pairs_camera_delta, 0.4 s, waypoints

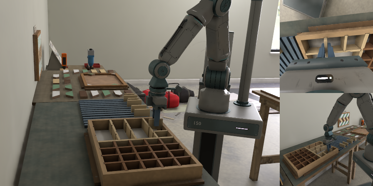R 65 121 1256, -5 96 27, 25 27 -93, 8. Base. Camera 502, 5 -96 -26

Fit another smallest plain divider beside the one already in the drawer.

position x=-1 y=+23 z=+6 rotation rx=-0.1 ry=-0.5 rz=+0.2 grip=-8 | base forward=+0 left=+0 turn_left=+0.0
